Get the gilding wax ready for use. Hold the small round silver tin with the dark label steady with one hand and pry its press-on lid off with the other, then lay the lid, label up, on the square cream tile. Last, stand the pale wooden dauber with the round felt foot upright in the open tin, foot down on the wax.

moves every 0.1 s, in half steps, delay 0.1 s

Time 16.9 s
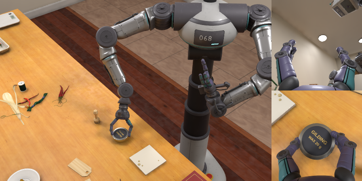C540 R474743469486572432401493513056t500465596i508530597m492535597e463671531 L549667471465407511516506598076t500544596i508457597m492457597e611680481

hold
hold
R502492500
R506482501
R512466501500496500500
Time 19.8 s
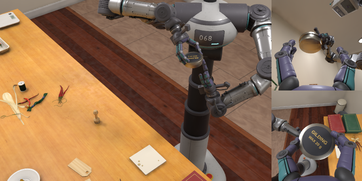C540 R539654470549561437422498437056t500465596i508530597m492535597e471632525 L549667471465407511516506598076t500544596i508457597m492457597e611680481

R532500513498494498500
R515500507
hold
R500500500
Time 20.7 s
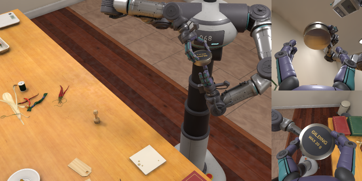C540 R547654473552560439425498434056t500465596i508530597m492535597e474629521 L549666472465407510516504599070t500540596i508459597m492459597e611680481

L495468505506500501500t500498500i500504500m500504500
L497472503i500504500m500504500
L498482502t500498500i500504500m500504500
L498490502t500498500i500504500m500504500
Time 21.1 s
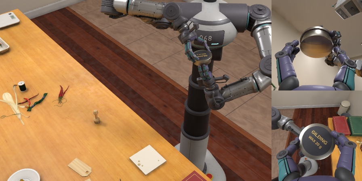C540 R547654473552560439425498434056t500465596i508530597m492535597e474629521 L548660472466406507516501599063t500538596i508463597m492463597e612677480

Lt500497500i500504500m500504500
L500500500t500497500i500504500m500504500
Lt500497500i500505500m500505500
Lt500497500
Lt500494500i500505500m500505500
Lt500475496i500519498m500519498
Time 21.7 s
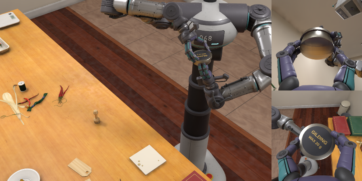C540 R547654473552560439425498434056t500465596i508530597m492535597e474629521 L548659472466406507516501599054t500534596i508468597m492468597e612677480

Lt500461486i500531492m500531492
Lt500458481i500535489m500535489
Lt500458480i500537487m500537487
Lt500458479
hold
Lm500538487
R500496500
R500494500503500497500
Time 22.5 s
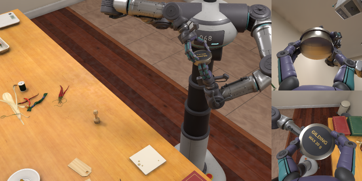C540 R547654473552560439425498434056t500465595i508531597m492535597e474629521 L548659472466406507516501599051t500531596i508469597m492469597e612677480

R500492500505500495500
R498490500506498493500
R498488500506498491500
R498486502506498491500
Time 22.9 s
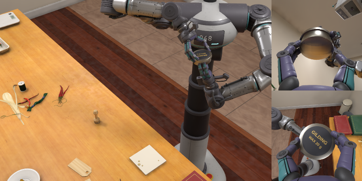C540 R547653473554560441425503433056t500465596i508530597m492535597e473630522 L548659472466406507516501599051t500531596i508469597m492469597e612677480

R498490502506500493500
R498490500503500495500
R498484500503500497500
R498478502
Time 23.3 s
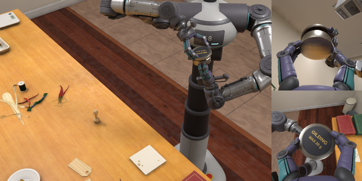C540 R546651473558559444426509433056t500465595i508530597m492535597e473631522 L548659472466406507516501599051t500531596i508469597m492469597e612677480

R498476502
R498480502
R500490502
R500496502
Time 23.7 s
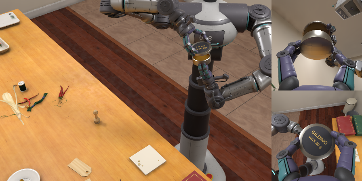C540 R546646473558559444426510433056t500465595i508530597m492535597e473630523 L548659473466406507516501599051t500531596i508469597m492469597e612677480

hold
hold
R492500492
R477498483500502502500
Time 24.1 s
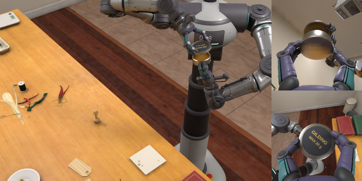C540 R545646473558559444426510433056t500465595i508530597m492535597e473630523 L548659472466406507516501599051t500531596i508469597m492469597e612677480

R459500473499504504500
R447504462499508504500
R442520455499510504500
R443540453501510506500t500544483i500461483m500462490
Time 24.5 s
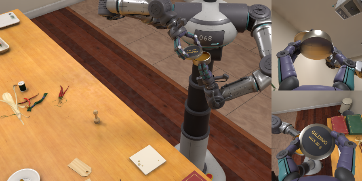C540 R536647466555560442423508436056t500465595i508530597m492535597e471633524 L548659473466406507516501599051t500531596i508469597m492469597e612677480

R451564454501510506500
R460584459499512506500
R466596466498512508500
R471602473500512508500
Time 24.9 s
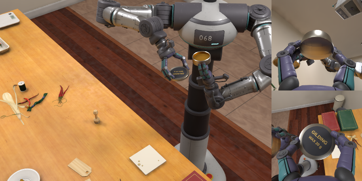C540 R526662456547562438418504443056t500465596i508531597m492535597e468639524 L548659472466406507516501599051t500531596i508469597m492469597e612677480

R472606478501512506500
R473606484499512506500
R474606488498512508500
R475608493500512508500e496552489
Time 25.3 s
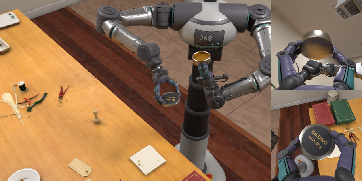C540 R520685451538564434413500450056t500465596i508531597m492535597e467646521 L548659472466406507516501599051t500531596i508469597m492469597e612677480

R475608494500514508500
R473606494498514508500
R473606490498512508500
R472604486499510506500
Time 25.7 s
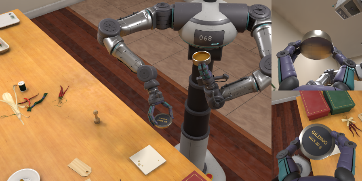C540 R514708450528566430409495459056t500465596i508531597m492535597e468657518 L548659472466406507516501599051t500531596i508469597m492469597e612677480

R469598481499510506500
R464590476501510506500
R464576476
R468562479500504502500
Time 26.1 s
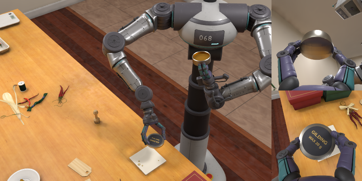C540 R507729445520567429407491465056t500465596i508531597m492535597e471669515 L548659472466406507516501599051t500531596i508469597m492469597e612677480

R475542484500504502500
R484524488
R493510494
hold
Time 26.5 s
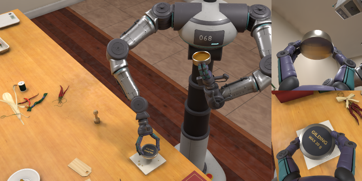C540 R502738442518567428406491467056t500465596i508531597m492535597e474675513 L548659472466406507516501599051t500531596i508469597m492469597e612677480

hold
R500508500
R500518498
R500524498
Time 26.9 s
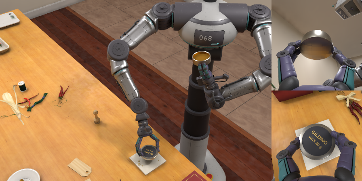C540 R502739442518567428406490467056t500465596i508531597m492535597e475676512 L548659472466406507516501599051t500531596i508469597m492469597e612677480

R500526498
R498520500
R500510500
hold
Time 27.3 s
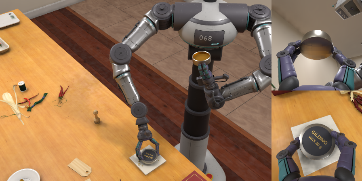C540 R502744441518568428406490467056t500465596i508531597m492535597e477680512 L548659472466406507516501599051t500531596i508469597m492469597e612677480

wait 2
R500500502t500525496i500478495m500479498
Rt500501500i500500499m500500501
R500500502t500499500i500501500m500501500
Ri500501500
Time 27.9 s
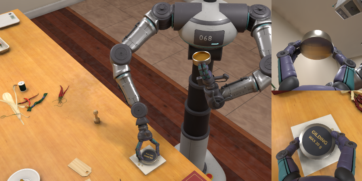C540 R502744442518567428406490467059t500464595i508531597m492537597e477680512 L548659472466406507516501599051t500531596i508469597m492469597e612677480

Rt500499500i500501500
Ri500502500m500500501
Rt500495500i500505500m500504500
R500498500t500492500i500509500m500508500
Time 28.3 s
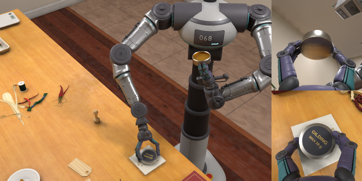C540 R502744442518567428406490467062t500462595i508533597m492538597e477680512 L548659472466406507516501599051t500531596i508469597m492469597e612677480

R500490502t500493500i500509500m500509499
R499480506t500497500m500504500
R502462511502502500500m500499500
R505442513
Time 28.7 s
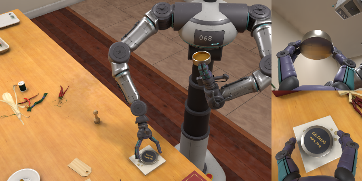C540 R501741443518568429406490467077t500456595i508542597m492546596e476679513 L548659472466406507516501599051t500531596i508469597m492469597e612677480

R511422517504502499500m500497500e473446512
R517408518507502497500
R522400519507502495500
R527396518507502495500
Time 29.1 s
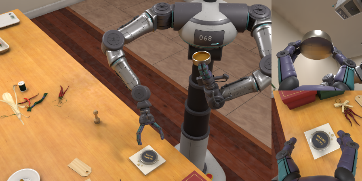C540 R504724446517570431405493469075t500456595i508542597m492543597e471667515 L548659472466406507516501599051t500531596i508469597m492469597e612677480

R529392519509502496500
R531390519509502496500e493444515
R531392519509502496500
R531392519509504496500
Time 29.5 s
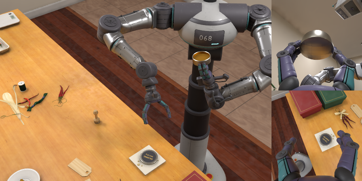C540 R510701450519574435405498470075t500456595i508542597m492543597e468653518 L548659472466406507516501599051t500531596i508469597m492469597e612677480

R531392519507504495500
R531392519507502495500
R531392519509502496500
R530392521509504496500
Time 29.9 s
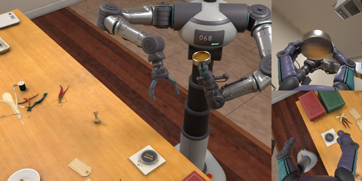C540 R517677454520577439404502472075t500456595i508542597m492543597e469642520 L548659472466406507516501599051t500531596i508469597m492469597e612677480

R530394521509504496500
R532398521507502495500
R539412527507502495500
R548430533507502495500
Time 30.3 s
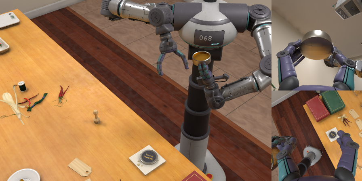C540 R524655459521580443404507475075t500456595i508542597m492543597e474631520 L548659472466406507516501599051t500531596i508469597m492469597e612677480

R558456543507502495500
R567480549507502497500
R567496551507502497500e528476492
R560502546505502497500e526480491
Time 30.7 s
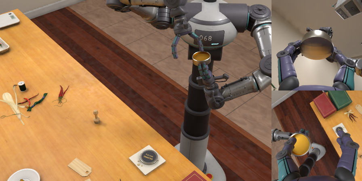C540 R537647469522582447403510477075t500456595i508542597m492543597e480623520 L548659473466406507516501599051t500531596i508469597m492469597e612677480

R546504535
R530502523502500498500
R514500513
hold
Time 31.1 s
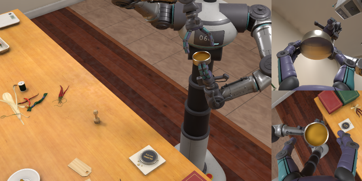C540 R545648475523583449403512478075t500456595i508542597m492543597e485619519 L548659472466406507516501599051t500531596i508469597m492469597e612677480

R500500500
hold
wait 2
R501510496t500504501i500497500m500496500
R504520491500502500500t500506501i500495500m500495500
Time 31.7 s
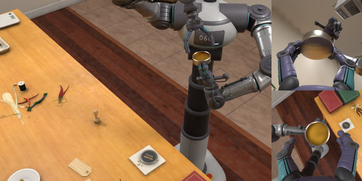C540 R545648475523583449403513477075t500456595i508542597m492543597e485619519 L548659472466406507516501599051t500531596i508469597m492469597e612677480

R506528489m500495500
R508532490i500495500m500495500
R506528493t500502500i500495500m500495500
R503518497i500495500m500495500
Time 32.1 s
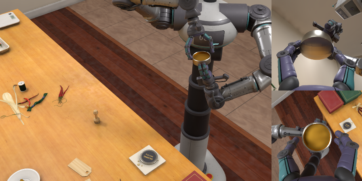C540 R547654473522583449403513478065t500461596i508537597m492537597e486620516 L548659472466406507516501599051t500531596i508469597m492469597e612677480

R502508500t500502500i500495500m500495500
Rt500503500i500495500m500495500
Rt500504500i500499500m500499500
Ri500501500
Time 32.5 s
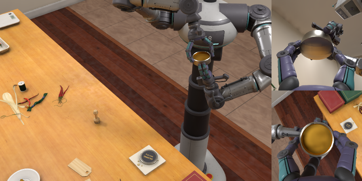C540 R547656473522583449403512478058t500463596i508533597m492533596e486620515 L548659472466406507516501599051t500531596i508469597m492469597e612677480

Rt500504499
Rt500504500i500495500m500495500
Rt500514499i500486499m500486499
Rt500523496i500478497m500478497
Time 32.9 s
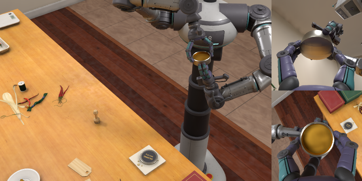C540 R547656473522583449403513478056t500466596i508534597m492534596e486620515 L548659472466406507516501599051t500531596i508469597m492469597e612677480

Rt500526495i500478497m500477497
Rt500527494i500477496m500476496
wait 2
Lt500466488i500529492m500529492
Lt500487499i500511499m500511499
Lt500501500i500499500m500499500
hold
Li500499500m500499500
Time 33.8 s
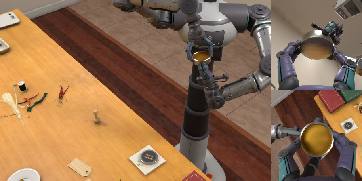C540 R547656473522583449403513478052t500468596i508531597m492531596e486620515 L548659472466406507516501599055t500534596i508468597m492468597e612677480

Lt500499500i500499500m500499500
Lt500502500i500497500m500497500
Lt500506500i500494500m500494500
Lt500508500i500493500m500493500
Lt500505500i500496500m500496500
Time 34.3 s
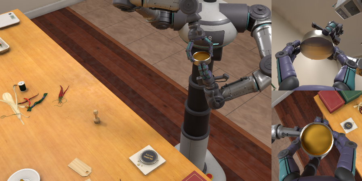C540 R547656473522583449403513478052t500468596i508531597m492531596e486620515 L548659472466406507516501599060t500536596i508465597m492465597e612677480

Li500498500m500498500
hold
hold
R500494500
R498486502
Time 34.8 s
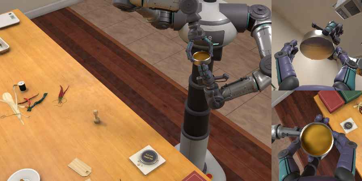C540 R547656473522583449403513478052t500468596i508531597m492531596e486620515 L548659472466406507516501599069t500541596i508460597m492460597e612677480

R491478502
R484472501500502500500
R467474499500506500500
R447480497500510502500
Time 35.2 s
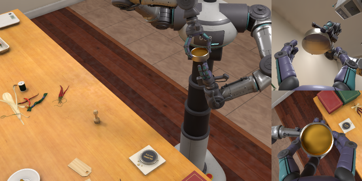C540 R544651473522583449403513479052t500468596i508531597m492531596e485620517 L548659472466406507516501599069t500541596i508460597m492460597e612677480

R428498493502514502500
R417516486502518502500
R420538474501518504500
R428556466503518505500
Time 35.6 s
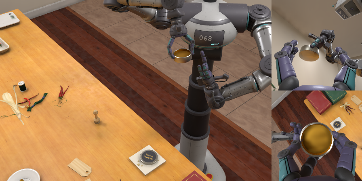C540 R528652470515584447401511491052t500468596i508531597m492531596e477624522 L548659473466406507516501599069t500541596i508460597m492460597e612677480

R435570459503518505500
R440580458502518502500
R440584466502518502500
R440586477501518504500
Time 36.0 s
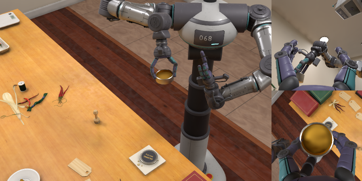C540 R514668462505585448400509504052t500468596i508531597m492531596e472632522 L548659472466406507516501599069t500541596i508460597m492460597e612677480

R440588485501520504500
R438590493502520502500
R440592503502520502500e479548510
R442592512503520505500
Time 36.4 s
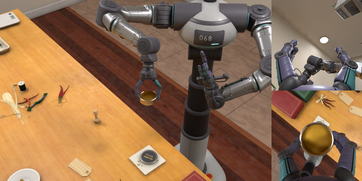C540 R501688459496586449402506518052t500468596i508531597m492531596e468640523 L548659472466406507516501599069t500541596i508460597m492460597e612677480

R445594519503518505500
R448594523501518504500
R450594530502520502500
R454594533502520502500
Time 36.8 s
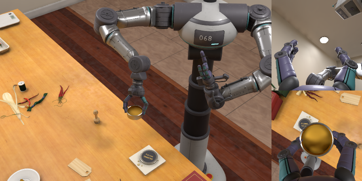C540 R489709463486586451405503532052t500468596i508531597m492531596e465650525 L548659472466406507516501599069t500541596i508460597m492460597e612677480

R457592529501518504500
R460590524501514504500
R462586514502510502500
R466580507502508500500
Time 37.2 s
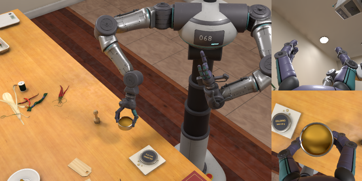C540 R479729469478586455410500544052t500468596i508531597m492531596e464657526 L548659472466406507516501599069t500541596i508460597m492460597e612677480

R473566502
R482552500500502500500
R490536500
R496522501
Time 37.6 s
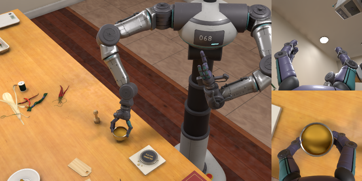C540 R474742469477587456411500546052t500468596i508531597m492531596e466664522 L548659472466406507516501599069t500541596i508460597m492460597e612677480

R498512500
R500506498
hold
hold
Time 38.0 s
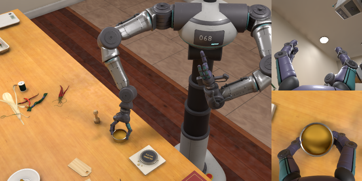C540 R474745469477587456411500546052t500468596i508531597m492531596e467666520 L548659472466406507516501599069t500541596i508460597m492460597e612677480

R500500502t500521497i500483498m500483498
R502500502t500507500i500494500m500494500
R502500502t500499500i500501500m500501500
hold
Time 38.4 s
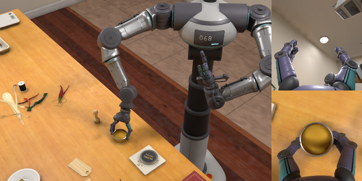C540 R474745469477587456411500546054t500466596i508531597m492532596e467666520 L548659472466406507516501599069t500541596i508460597m492460597e612677480

Ri500501500m500501500
R500496502t500500501m500501500
R502488502t500498500i500503500m500503500
R503476505t500494500i500506500m500506500
R503458507i500506500e487482524
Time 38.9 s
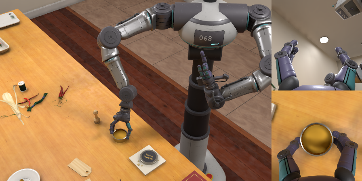C540 R474744470477587456411500546058t500464596i508534597m492534596e467665521 L548659472466406507516501599069t500541596i508460597m492460597e612677480

R504446509e483478533
R505452507t500499500
R503468505
R502484502
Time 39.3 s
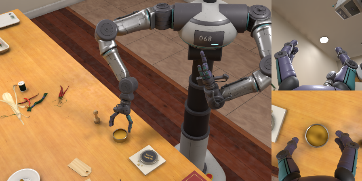C540 R475734471477587456411500546068t500459596i508539597m492539596e464661527 L548659473466406507516501599069t500541596i508460597m492460597e612677480

R500494502
hold
hold
hold
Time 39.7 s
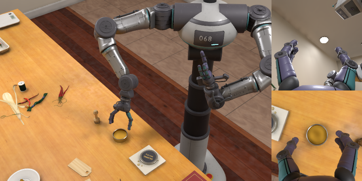C540 R475732471477587456411500546069t500460596i508539597m492539596e463660528 L548659472466406507516501599069t500541596i508460597m492460597e612677480

hold
R497494505500502502500t500504500i500496500m500495500
R489488514498502502500t500508500i500493500m500492500
R478480526495500503500t500511500i500490500m500489500
R468474536493500505500t500510500i500495500m500494500
R458472544491500504500i500495500m500494500
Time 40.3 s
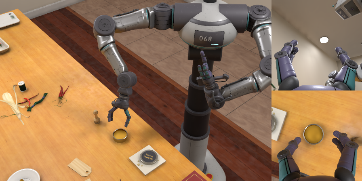C540 R472730474475586454412500547055t500466596i508533597m492532596e461660533 L548659472466406507516501599069t500541596i508460597m492460597e612677480

R452474553490500506500t500499500i500499500m500498500
R446482558490500506500t500501500i500493500m500493500
R446492558489500506500t500496500i500499500m500498500e509516592
R450498553491500504500t500500499i500497500e514510577
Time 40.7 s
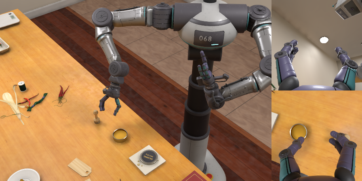C540 R462725485472581449412499547046t500471596i508529597m492527596e460663553 L548659473466406507516501599069t500541596i508460597m492460597e612677480

R457498546493500505500t500501500m500499500
R468498534t500512499i500491499m500492499
R481500522498500502500t500501500i500499500m500501500
R490500510498500502500t500501500i500501500
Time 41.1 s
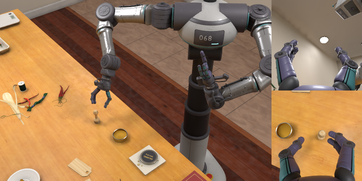C540 R452724495470577444412500547041t500473596i508525597m492524596e463664567 L548659473466406507516501599069t500541596i508460597m492460597e612677480

Rt500497500
hold
hold
R497512493t500502500i500498500m500498500
